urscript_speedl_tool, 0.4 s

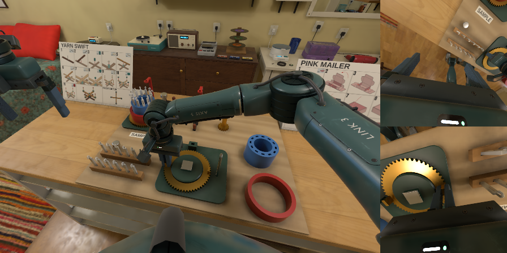R -81 462 317, 1 100 -1, -98 1 20, 7. L -363 234 300, 0 100 0, 100 0 10, 110. Base. Head -6 43. Camera 508, 0 68 73, 100 0 0

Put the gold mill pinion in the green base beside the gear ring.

speedl(in_tool([0.000, 0.000, 0.002, -0.01, 0.00, 0.00]), a=5) # right
rq_move(205) # right
speedl(in_tool([0.000, 0.000, 0.000, 0.00, 0.00, 0.00]), a=5) # left
rq_move(0) # left
set_base([0.000, 0.000, 0.000])
set_head([0.00, 0.00])
